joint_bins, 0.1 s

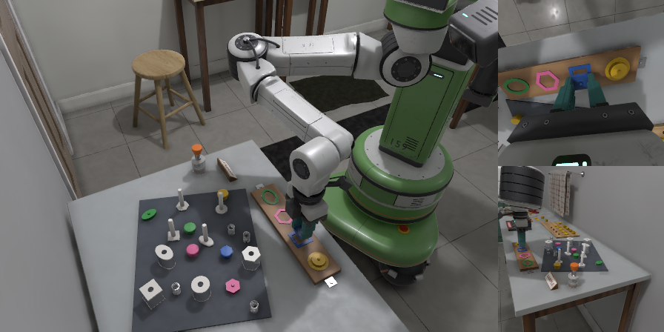R joints 60 88 -103 139 79 -82 102, 705 2 52, -1 0 -100, 37 93 0, 27. Torso joints 285. Base. Camera 1213 256 802, -55 -46 -70, -64 77 1

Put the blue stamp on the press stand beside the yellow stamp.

128 126 125 127 125 129 128 58 128 128 128 128
